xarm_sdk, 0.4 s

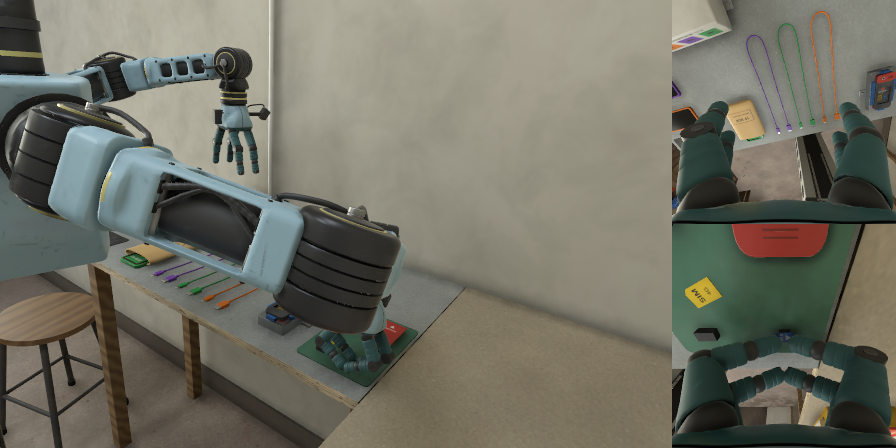R 411 -291 8, -20 -6 -98, 29 -96 0, 5, tips 19 -10 109, 19 11 109, -19 7 108, -19 -7 108. L 459 210 253, 0 0 -100, 0 -100 0, 112, tips 19 66 131, 19 -66 131, -19 -66 131, -19 66 131. Base. Camera 5 -716 474, 61 72 -34, 78 -63 6
right.set_servo_cartesian([410.5, -290.6, 7.8, 180.0, 12.1, 16.6])
right.set_gripper_position(37)
right.move_thumb(18.6, -9.6, 109.0)
right.move_index(18.6, 11.5, 109.2)
right.move_middle(-18.6, 7.0, 108.4)
right.move_ring(-18.6, -6.9, 108.4)
left.set_servo_cartesian([458.5, 209.8, 253.2, -180.0, 0.1, 0.0])
left.set_gripper_position(850)
left.move_thumb(18.6, 66.1, 131.0)
left.move_index(18.6, -66.1, 131.0)
left.move_middle(-18.6, -66.1, 131.0)
left.move_ring(-18.6, 66.1, 131.0)
base.move(0.0, 0.0, 0.0)

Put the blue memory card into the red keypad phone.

right.set_servo_cartesian([410.7, -285.5, 36.3, 180.5, 11.9, 21.8])
right.set_gripper_position(0)
right.move_thumb(18.6, -6.0, 107.2)
right.move_index(18.6, 6.4, 106.2)
right.move_middle(-18.6, 4.8, 106.0)
right.move_ring(-18.6, -4.8, 106.0)
left.set_servo_cartesian([458.4, 210.0, 253.3, -180.0, 0.1, 0.0])
base.move(-0.3, 0.1, 0.0)
